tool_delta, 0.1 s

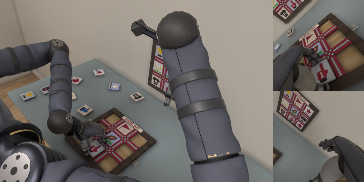R 137 344 443, 0 100 0, 64 0 77, 96, tips 15 -12 123, 21 106 124, 4 106 125, -13 107 122, -28 104 102. L -113 689 511, 0 100 -1, -70 -1 -71, 53, tips 15 -11 125, 24 -79 126, 6 -79 125, -10 -41 61, -21 -40 56. Camera 721, 4 62 78, 100 -7 0

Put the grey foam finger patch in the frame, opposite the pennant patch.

R500500500t500500500 L501500499500501499485t500496500i500502500m500502500r500500500l501500501
